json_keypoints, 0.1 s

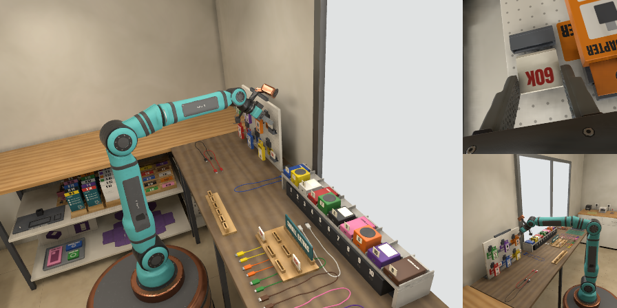R 765 115 1085, 71 -1 -70, 2 100 0, 45. Camera 97 -1264 1759, 28 83 -48, 92 -37 -11
{"arm": {"points": [680.0, 116.3, 1169.1, 764.5, 82.1, 1084.5, 765.9, 147.3, 1084.6]}}

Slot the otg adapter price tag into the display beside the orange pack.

{"arm": {"points": [683.8, 116.3, 1164.8, 767.7, 84.5, 1079.9, 769.3, 143.8, 1079.9]}}
